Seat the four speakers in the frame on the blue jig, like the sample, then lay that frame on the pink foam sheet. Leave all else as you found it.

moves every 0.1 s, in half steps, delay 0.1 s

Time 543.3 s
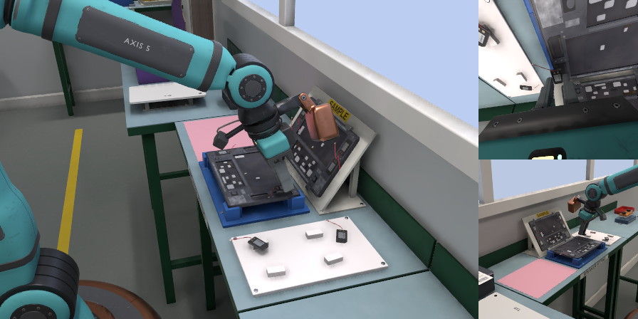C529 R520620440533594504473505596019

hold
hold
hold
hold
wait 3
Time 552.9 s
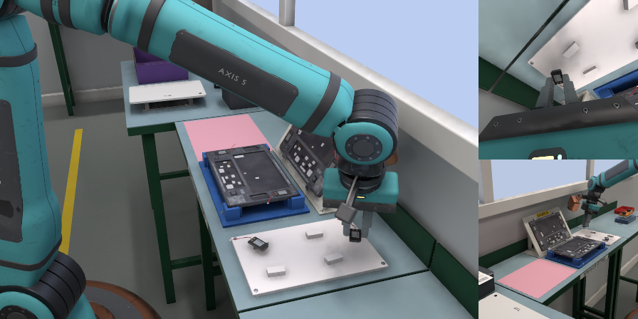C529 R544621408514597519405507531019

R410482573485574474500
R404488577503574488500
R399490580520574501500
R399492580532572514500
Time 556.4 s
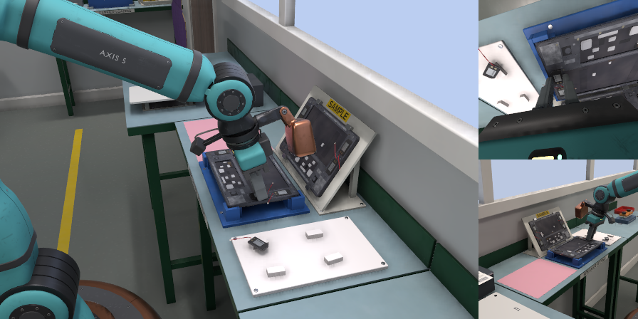C529 R507623438525596511475495597019

R502500496498500500500
R500502498495500495500
R498500500491500493500
hold
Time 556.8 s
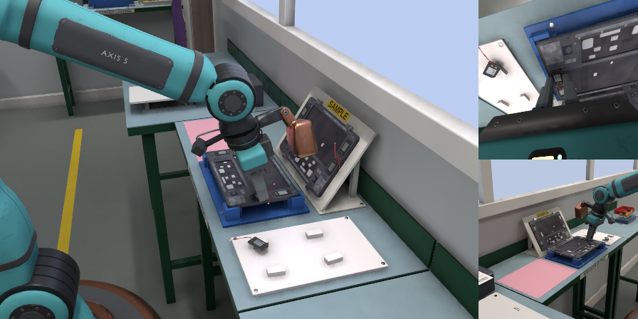C529 R508624438526596509475498597019

R498498500495500495500
hold
hold
hold
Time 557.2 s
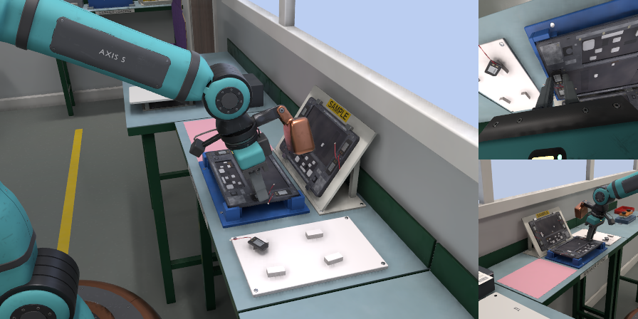C529 R508624438528596507475501597019

R498498500500500500510
R498498500500500500505
hold
hold
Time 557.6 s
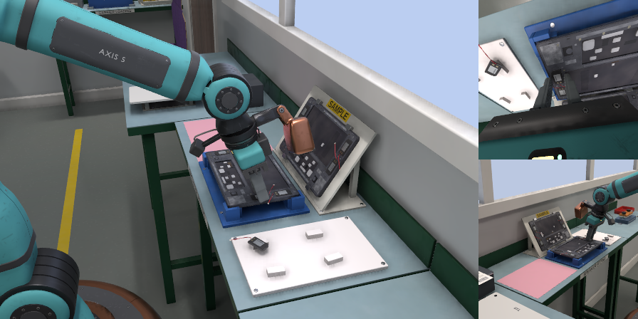C529 R508624438528596506475501597024

R498496498
R499482492500504500500
R498468482502510500504
R497462459504532500500
R496470435506554501500
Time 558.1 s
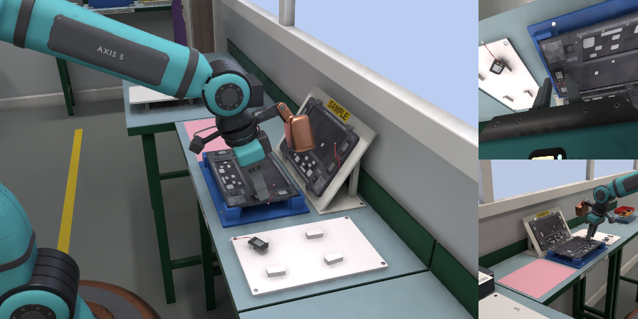C529 R508621436528596506477500597028

R494484417514574502500
R495494409518582502500
R496500407512586501500
R496504407502588502500
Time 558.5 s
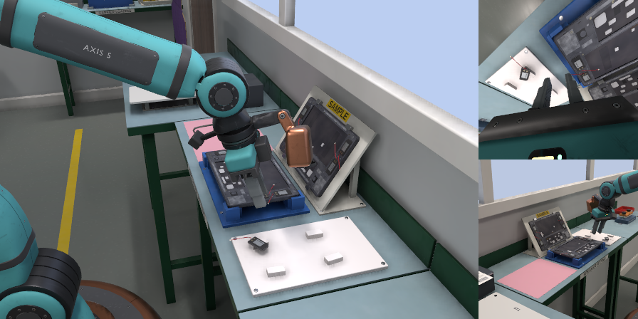C529 R507618422528596502522492597028

R495508413488586502500
R496514421480580501500
R496522437480562499500
R496528453486542498500
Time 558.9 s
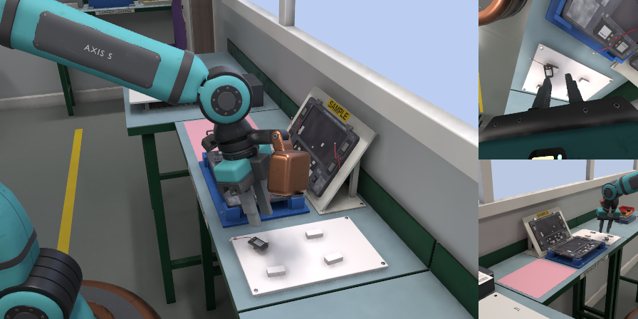C529 R507620410525596486559497581028

R498526471492522499500
R498518486
hold
hold
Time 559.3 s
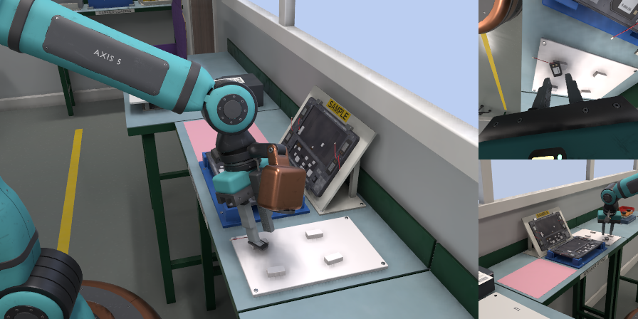C529 R506624406522595478569500572028

hold
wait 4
R498510500
R498518500
R498524500
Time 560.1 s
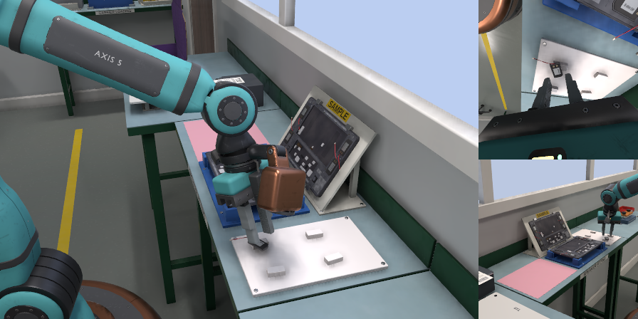C529 R506626406522595478569501572028

R498520500
R498512500
hold
hold
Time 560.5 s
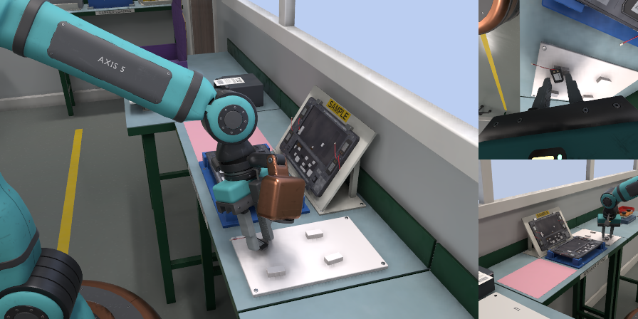C529 R506629406522595478569500572028

R500498498500500498488
hold
hold
R498498500500500500500
hold
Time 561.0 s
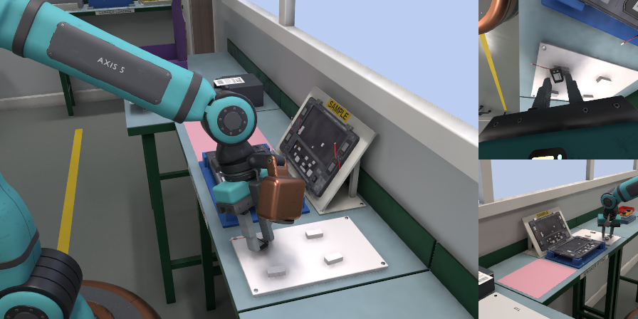C529 R506629405523595478569500572028

hold
R498498500500500500495
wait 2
R498478502
R499460510502496500500
R498444544504482500500
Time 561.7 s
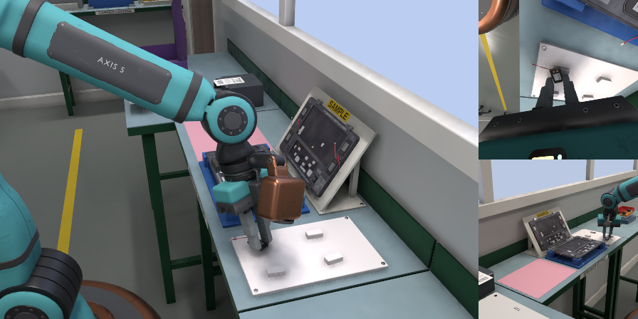C529 R506628406523595478569500572019

R498442582508468501500
R497456621516454500500
R498472643523446497500
R499486655527442497500
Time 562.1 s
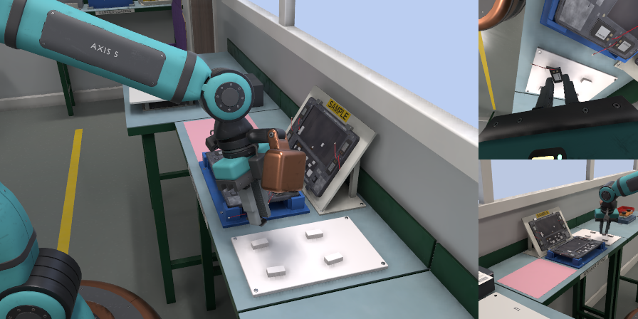C529 R506619418525596486556497583019

R498492659525442497500
R496494657516442498500
R497494655506444497500
R497496653495448495500
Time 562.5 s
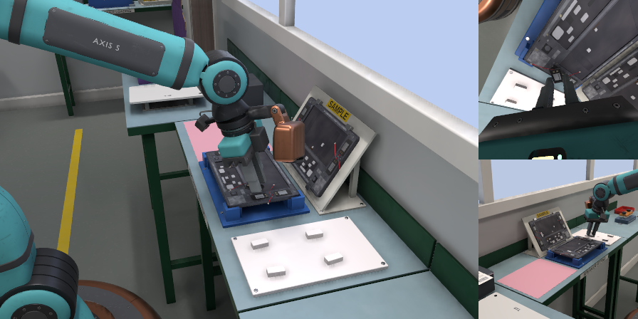C529 R506618443528596505527487595019

R497496651487450494500
R497496651481452492500
R497496649477452491500
R498498645479454489500
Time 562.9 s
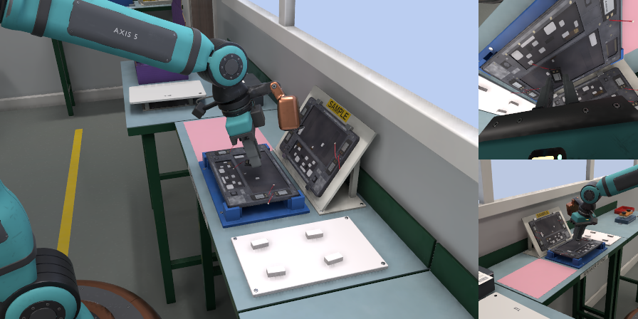C529 R506618464529595506503493600019

R497506635483456490500
R497516606491466491500
R497526572497478496500
R499524538
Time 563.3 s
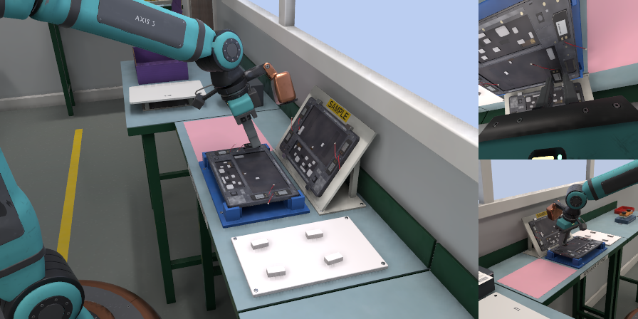C529 R506619488534594503477505597019

R500518516500496500500
hold
hold
hold
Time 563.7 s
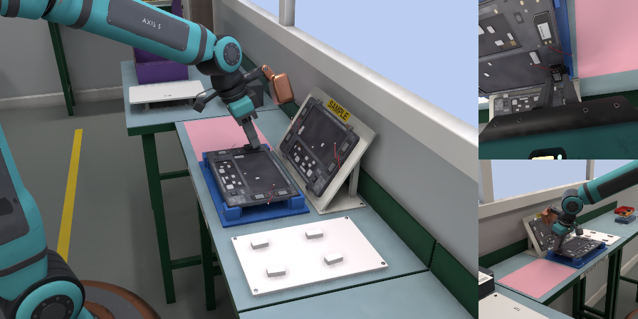C529 R506622491534594504474505596019

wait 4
R498502500
R498506500
R498508500502500498500
R498506498
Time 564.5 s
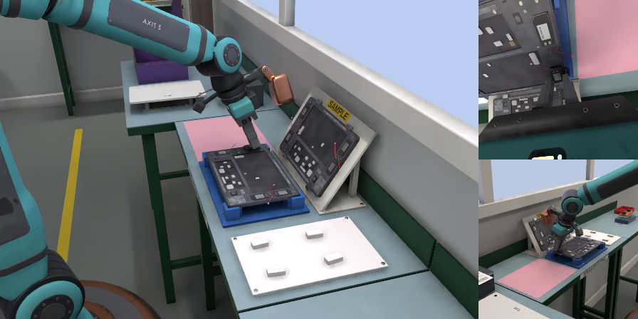C529 R506623491534594504474505596019

R496502498
R494500499
R494500501
R494502501
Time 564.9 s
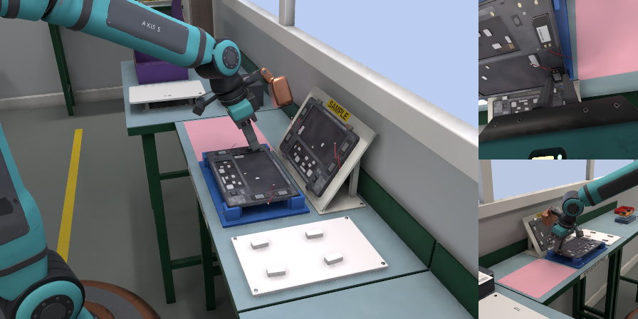C529 R505623491534594505474504597019

R496502501503500504500
R498500500507500509500
hold
R498500498
